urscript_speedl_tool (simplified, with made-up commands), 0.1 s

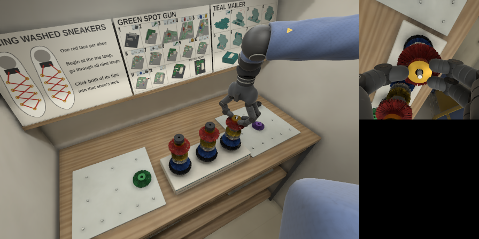R 228 516 548, 2 100 -1, 75 -2 -66, 29, tips 0 -27 158, 15 24 160, -15 24 160. Base. Camera 1542, -2 68 73, 100 2 0

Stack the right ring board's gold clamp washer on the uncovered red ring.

speedl(in_tool([0.000, 0.000, 0.000, 0.00, 0.00, 0.00]), a=5)
rq_move(202)
set_thumb([0.000, -0.013, 0.002])
set_index([0.000, 0.010, 0.000])
set_middle([0.000, 0.010, 0.000])
set_base([0.000, 0.000, 0.00])
